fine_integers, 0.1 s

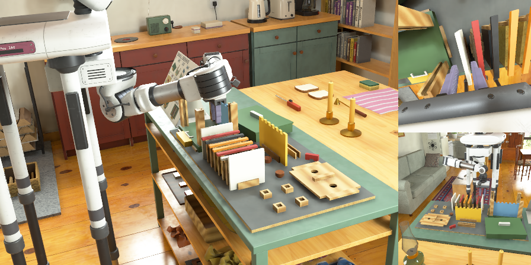R 592 133 173, 1 0 -100, 14 -99 0, 26. Base. Camera 236 -1453 807, 16 91 -39, 98 -21 -7
59195,13332,17277,-31316,-2209,-148,2649,0,0,0

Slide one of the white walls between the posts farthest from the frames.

59197,13333,17177,-31320,-2253,-135,2649,-16,-12,0
